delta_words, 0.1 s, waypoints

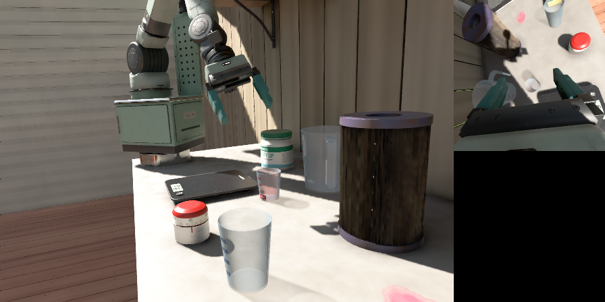R 38 43 635, 33 78 -53, -94 25 -23, 94. Camera 255, -1 21 98, 100 6 0

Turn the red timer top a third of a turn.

R left 19 down 6 near 28 tipaway 1 tipleft 1
